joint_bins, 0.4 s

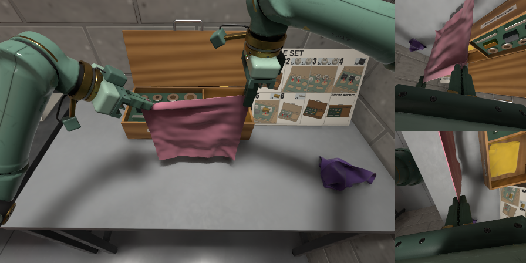R joints 96 30 -79 97 137 -126 24, 468 -120 311, -1 1 -100, 100 -3 -1, 2. L joints 42 31 -21 123 102 -112 -148, 464 122 303, 37 -60 -71, 85 52 0, 2. Torso joints 390. Base. Head 0 50. Camera 126 0 603, 64 0 -77, 0 -100 0

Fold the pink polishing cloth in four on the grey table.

128 128 128 128 128 128 128 0 128 128 128 128 128 128 128 0 128 128 128 128 128 128
